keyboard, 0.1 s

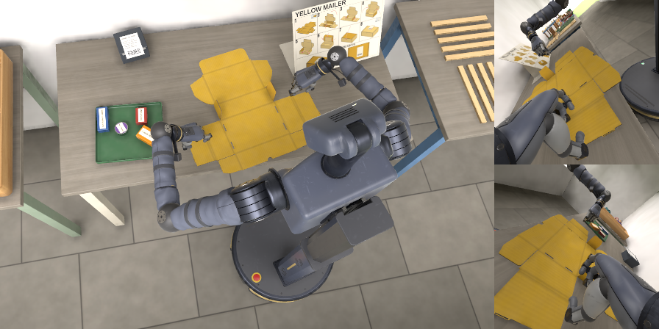R 310 1449 854, -11 99 -4, -91 -12 -39, 29, tips 16 16 107, 16 77 108, 6 43 74, -10 40 66, -21 39 59. L -102 1486 631, 8 100 4, -92 8 -39, 29, tips 16 -16 107, 16 -78 108, 6 -43 74, -10 -40 66, -21 -39 59. Base. Camera 1534, 6 94 35, 100 -6 0

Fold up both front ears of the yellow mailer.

R> d19 f9 s6 l1 L> a1 f5 s3
